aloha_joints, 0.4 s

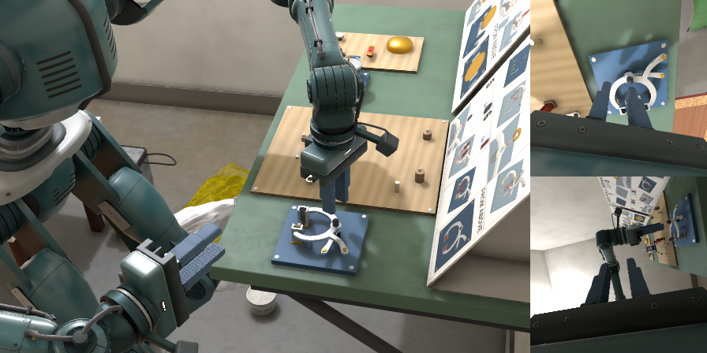R joints 78 72 -94 92 6 58 -18, 488 -232 993, 22 97 1, 0 1 -100, 25. L joints 91 15 -98 72 93 -82 -135, 534 46 851, 1 -1 -100, -22 -98 1, 25. Torso joints 320. Base. Camera 892 -768 1641, -39 66 -64, 89 45 -8
[1.585, 0.259, -1.713, 1.265, 1.628, -1.427, -2.359, 0.22, 1.361, 1.255, -1.633, 1.602, 0.104, 1.010, -0.309, 0.23, 0.320, 0.000, 0.000, 0.000]

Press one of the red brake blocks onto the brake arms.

[1.597, 0.636, -1.713, 1.657, 1.583, -1.430, -2.029, 0.27, 1.352, 1.251, -1.634, 1.598, 0.108, 1.012, -0.321, 0.23, 0.324, 0.000, 0.000, 0.000]
